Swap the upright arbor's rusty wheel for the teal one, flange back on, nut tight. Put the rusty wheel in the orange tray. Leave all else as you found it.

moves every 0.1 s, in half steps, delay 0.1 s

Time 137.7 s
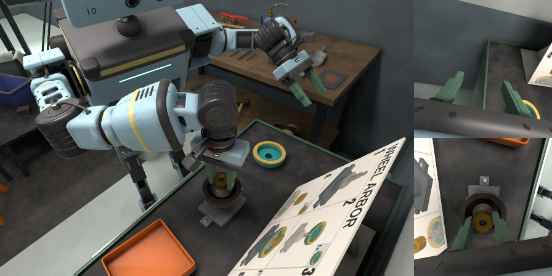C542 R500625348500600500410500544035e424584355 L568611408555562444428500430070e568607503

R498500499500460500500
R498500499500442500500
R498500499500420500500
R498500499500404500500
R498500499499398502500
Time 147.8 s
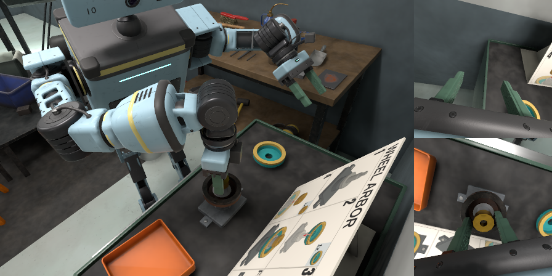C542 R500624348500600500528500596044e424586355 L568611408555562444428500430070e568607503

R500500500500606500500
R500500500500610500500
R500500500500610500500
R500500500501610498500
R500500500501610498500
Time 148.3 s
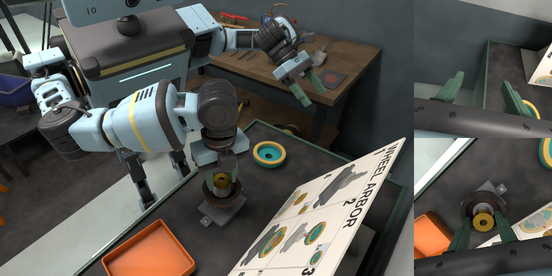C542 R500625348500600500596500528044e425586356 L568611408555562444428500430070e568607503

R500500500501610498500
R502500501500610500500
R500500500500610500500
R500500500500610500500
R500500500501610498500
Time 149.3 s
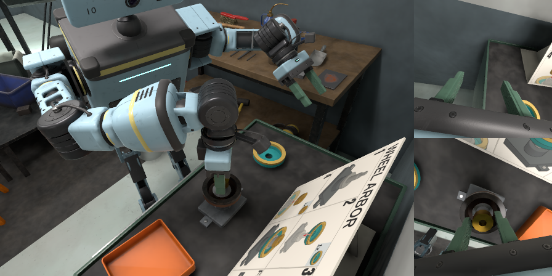C542 R500624348500600500477500403044e425585356 L568611408555562444428500430070e568607503

R500500500500610500500
R500500500501610498500
R500500500501610498500
R500500500500610500500
R500500500500610500500
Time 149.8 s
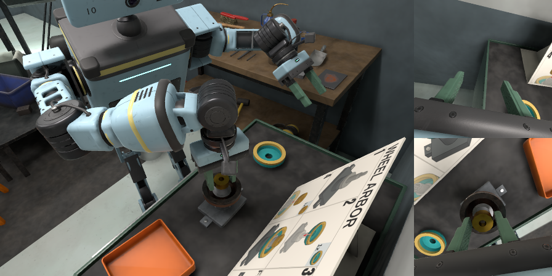C542 R500625348500600500404500471044e424585355 L568611408555562444428500430070e568607503

R500500500500610500500
R500500500500610500500e502490501
R500500500500608500500
R500500500500608500500
R500500500501610498500
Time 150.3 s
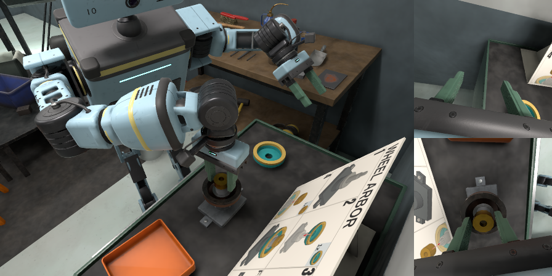C542 R500625348500600500426500567044e424583356 L568611408555562444428500430070e568607503

R500500500501604498500
R500500500500564500500
R500500500500522500500
hold
R500500500500500500480
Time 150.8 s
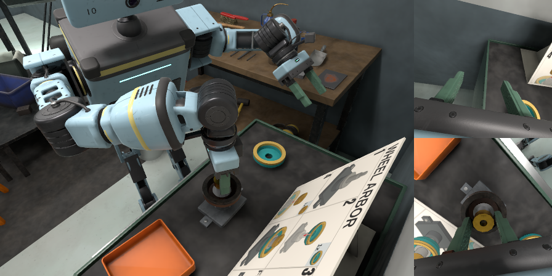C542 R500624348500600500477500597044e424583356 L568611408555562444428500430070e568607503

hold
hold
hold
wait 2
R500500500500454500500
R500500500500406500500
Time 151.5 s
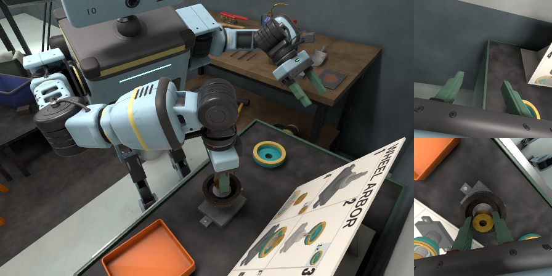C542 R500625348500600500477500597035e424583356 L568610408555562444428500430070e568607503

R500500500500390500500
R500500500499390502500
R500500500499390502500
R500500500500390500500
R500500500500390500500
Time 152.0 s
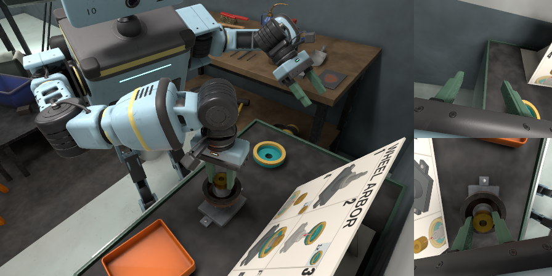C542 R500624348500600500407500536035e424584356 L568611408555562444428500430070e568607503

R498500499499390502500
R498500499499390502500
R498500499499390502500
R498500499499390502500
R498500499499390502500
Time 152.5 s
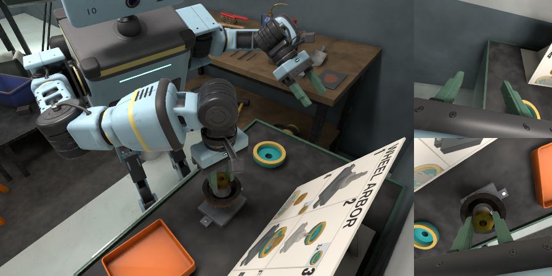C542 R500624348500600500422500438035e424584356 L568611408555562444428500430070e568607503

R498500499499390502500
R498500499497390500500
R498500499497390500500
R498500499499390502500
R498500499499390502500
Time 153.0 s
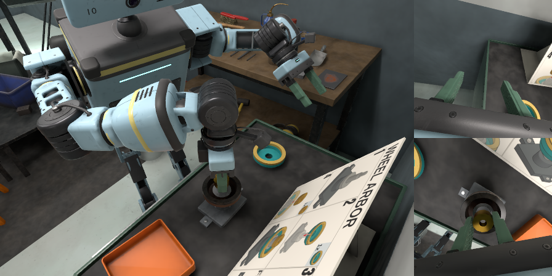C542 R500624348500600500514500401035e425585356 L568611408555562444428500430070e568607503

R498500499498390499500
R498500499498390499500
R498500499498390499500
R498500499498390499500
R498500499500390500500
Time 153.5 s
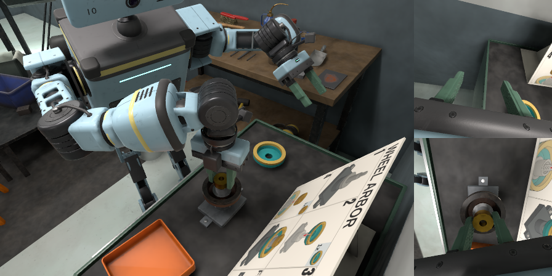C542 R500624349500600500593500462035e425585356 L568611408555562444428500430070e568607503

R498500499500390500500
R498500499498390499500
R498500499500390500500
R498500499499390502500
R498500499499390502500
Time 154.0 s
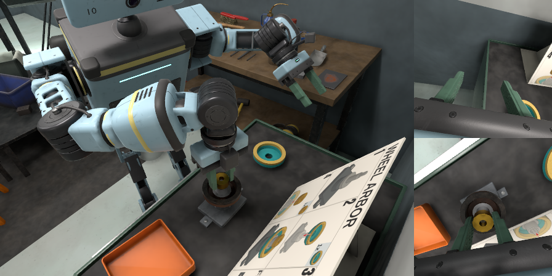C542 R500624349500600500580500561035e425586355 L568611408555562444428500430070e568607503

R498500499500398500510
R498500499500436500508
R500500500
R502500501499496502500
R502500501499508502500
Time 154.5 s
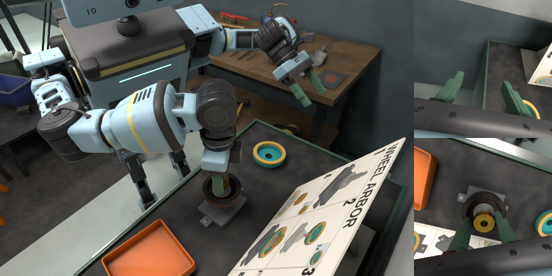C542 R500624348500600501522499598043e424586355 L568610408555562444428500430070e568607503

R500500500500548500500
R500500500500588500500
R500500500500606500500
R500500500500610500500
R500500500500610500500
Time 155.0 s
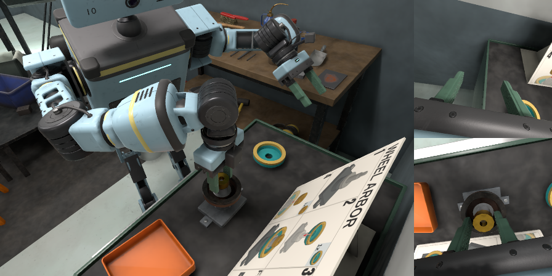C542 R500624348500600500569500572043e425586356 L568611408555562444428500430070e568607503

R500500500501610498500
R500500500500610497500
R500500500500610500500
R500500500500610500500
R500500500500610500500
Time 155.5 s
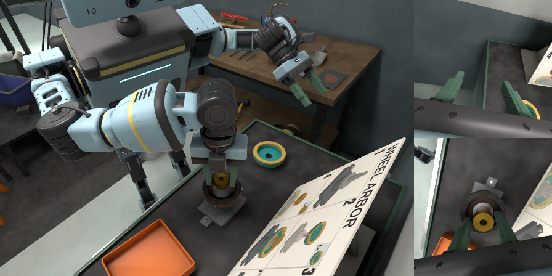C542 R500624348500600500597500476043e425586355 L568610408555562444428500430070e568607503

R500500500500610500500
R500500500501610498500
R500500500501610498500
R500500500500610500500
R500500500500610500500
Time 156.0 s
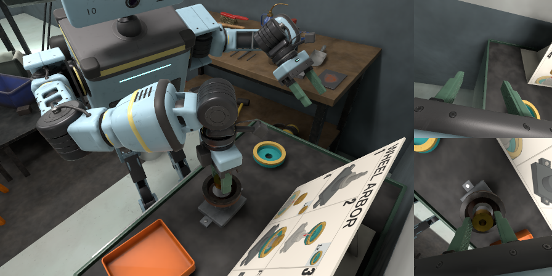C542 R500624348500600500529500404043e424585355 L568611408555562444428500430070e568607503

R500500500500610500500
R500500500500610500500
R500500500500610500500
R500500500500610500500
R500500500500610500500
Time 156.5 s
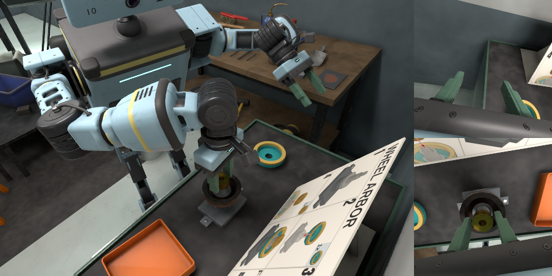C542 R500624348500600500432500427043e425585356 L568611408555562444428500430070e568607503

R500500500500610500500
R500500500501608498500e496490499
R500500500501610498500
R500498500500610500500
R500500500500610500500
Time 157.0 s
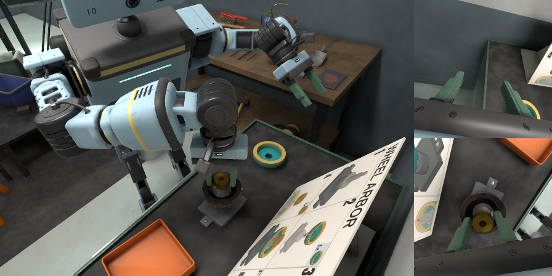C542 R500624348500600500402500522043e424583355 L568611408555562444428500430070e568607503

R500500500500610500500
R500500500500610500500
R500500500500602500500
R500500500500564500500
hold
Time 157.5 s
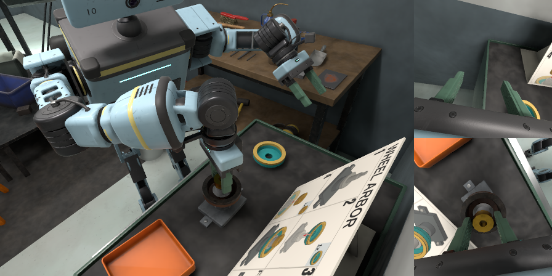C542 R500624348500600500468500595043e424582356 L568610408555562444428500430070e568607503

hold
R500500500501500498480
hold
hold
hold
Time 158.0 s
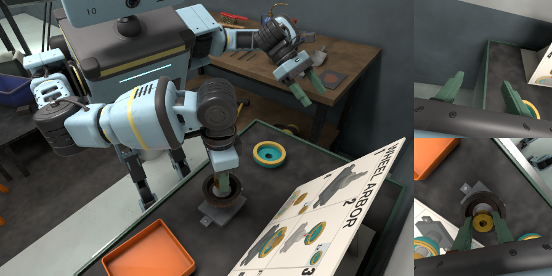C542 R500624348500600500477500597036e424582356 L568611408555562444428500430070e568607503

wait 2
R501500498499454502500
R501500498499406502500
R500500500500390500500
R500500500500390500500
R500500500500390500500
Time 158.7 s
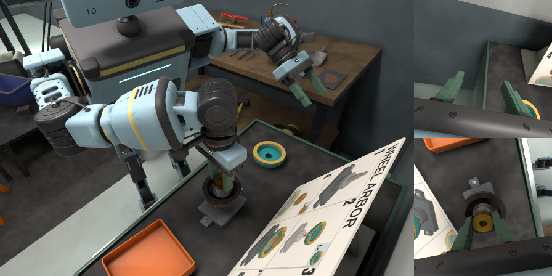C542 R500624348500600500429500571035e424583356 L568611408555562444428500430070e568607503

R500500500500390500500
R500500500499390502500
R500500500497390500500
R500500500498390499500
R500500500500390500500
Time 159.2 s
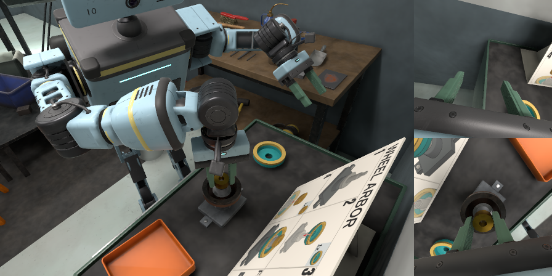C542 R500624348500600500403500475035e424584356 L568611408555562444428500430070e568607503

R498500499499390502500
R497500500500390500500
R497500500499390502500
R498500499499390502500
R498500499499390502500
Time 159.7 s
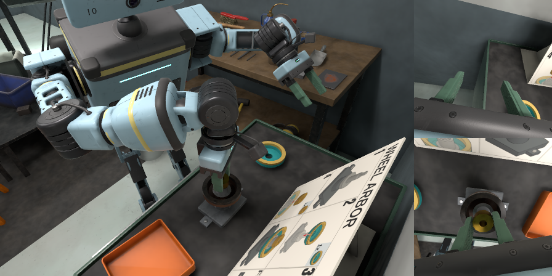C542 R500624348500600500472500404035e425584356 L568611408555562444428500430070e568607503

R498500499497390500500
R498500499497390500500
R497500497497390500500
R497500497497390500500
R497500497498390499500
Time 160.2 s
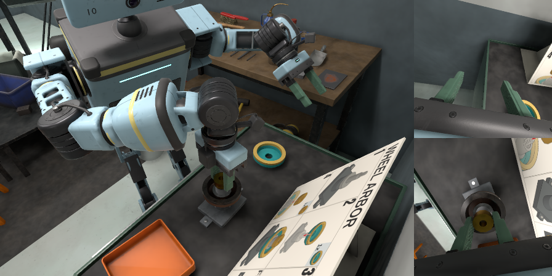C542 R500624349500600501569500428035e425585356 L568611408555562444428500430070e568607503

R498500499498390499500
R500500497498390499500
R500500497498390499500
R500500497498390499500
R500500497498390499500
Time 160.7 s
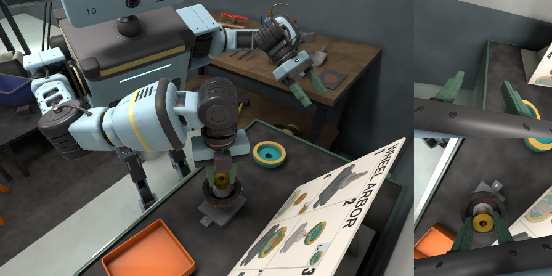C542 R500624349500600500597500523035e425585356 L568610408555562444428500430070e568607503

R500500497498390499500
R500500497498390499500
R500500497500398500510
R500500497500436500508
R501500498498478499500
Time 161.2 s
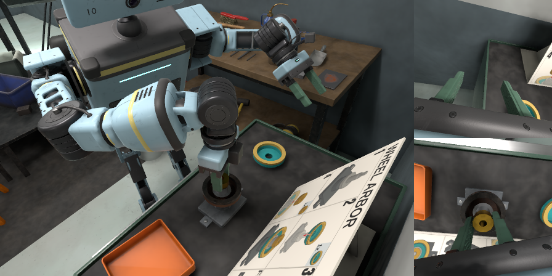C542 R500624349500600500531500595035e425586356 L568611408555562444428500430070e568607503

hold
R500500500500508500500
R500500500500544500500
R500500500500584500500
R500500500500602500500
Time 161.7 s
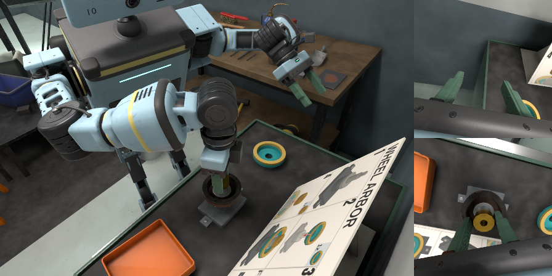C542 R500624348500600500535500594043e425586355 L568611408555562444428500430070e568607503

R499500502500606500500
R499500502501606498500
R500500500501604498500
R500500500500604500500
R502500501500606500500
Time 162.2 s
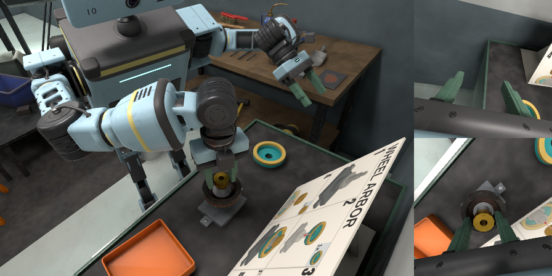C542 R500624348500600500597500523043e425585355 L568611408555562444428500430070e568607503

R500500500501606498500
R500500500501606498500
R500500500500606500500
R500500500500604500500
R500500500500604500500
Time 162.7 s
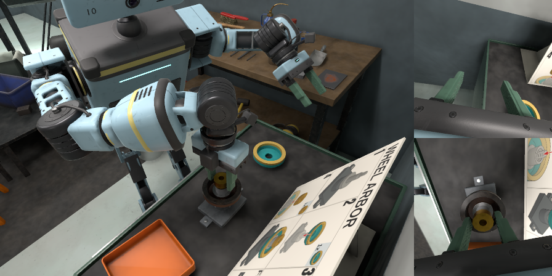C542 R500624348500600500572500430043e425585356 L568611408555562444428500430070e568607503

R500500500500606500500
R500500500500606500500
R500500500501606498500
R500500500501606498500
R500500500500604500500
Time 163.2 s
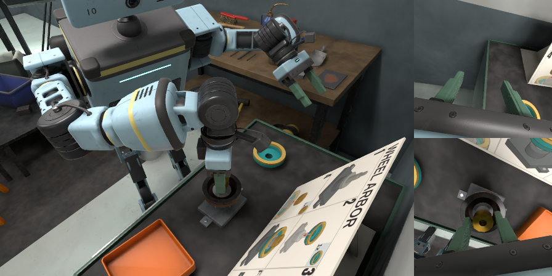C542 R500624348500600500480500402043e425585356 L568611408555562444428500430070e568607503

R500500500500604500500
R500500500500606500500
R500500500500606500500
R500500500500604500500
R500500500500604500500
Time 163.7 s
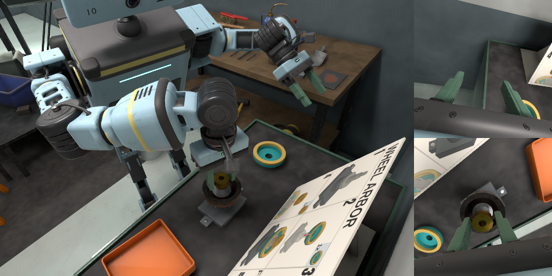C542 R500624348500600500407500463043e425585356 L568611408555562444428500430070e568607503

R500500500500606500500
R500500500501606498500e500488500
R500500500501606498500
R498500499500606500500
R500502500500598500500
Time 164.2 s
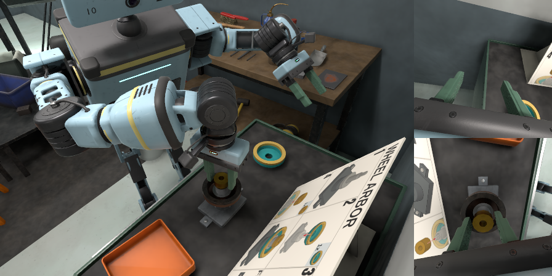C542 R500624348500600500419500558043e424583356 L568610408555562444428500430070e568607503

R502500501500560500500
R502500501500522500500
hold
R498498499500500500480
hold
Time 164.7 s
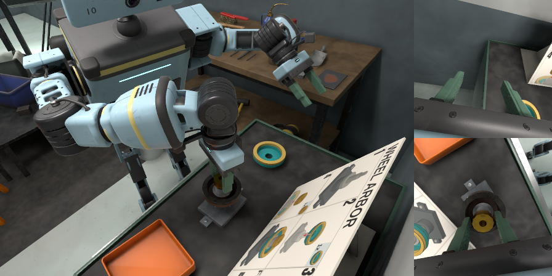C542 R500624348500600500455500589043e424582356 L568611408555562444428500430070e568607503

R500500500
hold
hold
hold
R500500500500454500500
R500500500500410500500
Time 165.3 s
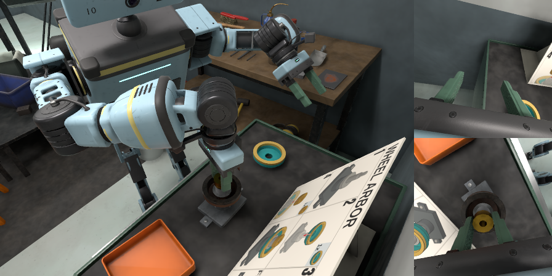C542 R500624348500600500451500587035e424582356 L568610408555562444428500430070e568607503

R500500500500396500500
R500498500500396500500
R500498500499394502500
R500498500499394502500
R500498500500394500500
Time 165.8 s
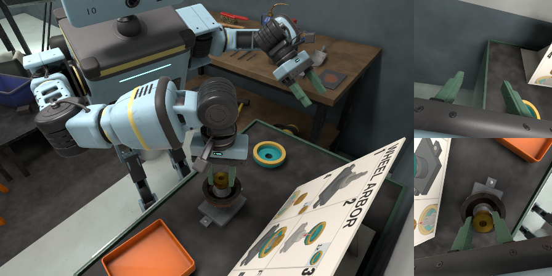C542 R500624348500600500400500507035e424583356 L568611408555562444428500430070e568607503

R499498502500394500500
R499498502499394502500
R499496502499394502500
R497496500500394500500
R497496500499396502500
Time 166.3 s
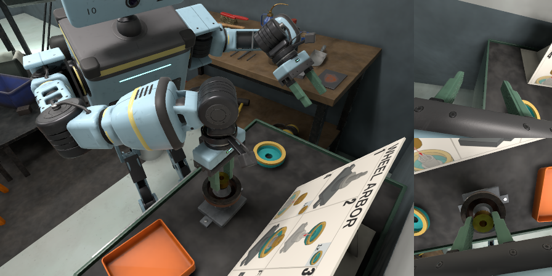C542 R500624348500600500440500420035e425584356 L568611408555562444428500430070e568607503

R497496500499396502500
R497496500499394502500
R497494500499394502500
R497494497499394502500
R497494497499394502500
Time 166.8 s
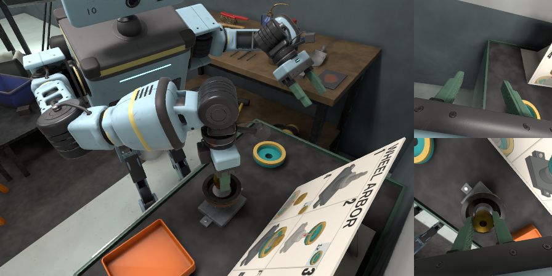C542 R500624349500600500535500406035e425584356 L568611408555562444428500430070e568607503

R497494497497402500500
R498496499500440500500
R498500499500480500500
R498500499
hold
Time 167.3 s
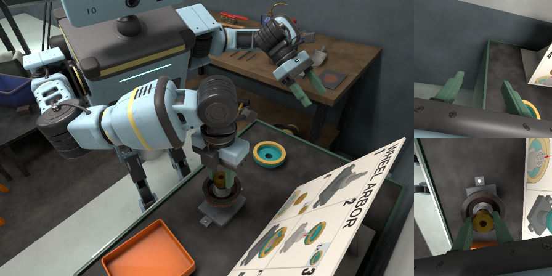C542 R500623349500600500580500440035e425584356 L568611408555562444428500430070e568607503

R498496499
R500482503
R502468510500504500500
R511472533500516500500
R518488552500528500500
R523504562500534500500
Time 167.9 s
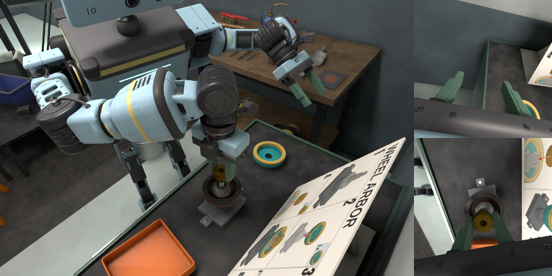C542 R501618351500600500577500436035e426582357 L568610408555562444428500430070e568607503

R522514561500536500500
R520530557500536500500
R517542551501536498500
R515552547503536500500
R515556544500536500500
